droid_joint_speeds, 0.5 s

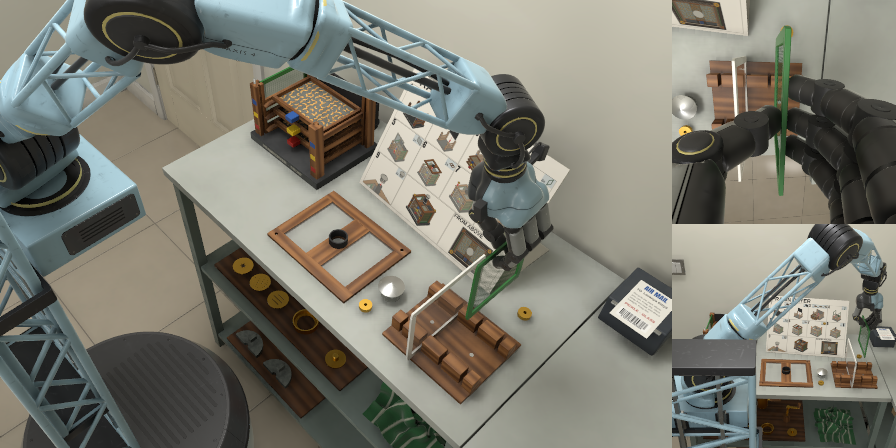R joints 78 43 37 87 -29 47 59, 538 -639 273, 16 -12 -98, -6 -99 12, 0, tips 0 -12 175, 30 9 177, 0 9 178, -30 9 178. Torso joints 589. Camera -138 -921 1066, 47 48 -74, 71 -71 0

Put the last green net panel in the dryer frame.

[-0.21, -0.17, 0.02, 0.04, 0.06, 0.10, 0.23, 1.00, 0.000, 0.000, 0.000, 0.000, 0.000, 0.000, 0.000, 0.000, 0.000, 0.000, 0.000, 0.000, 0.000]
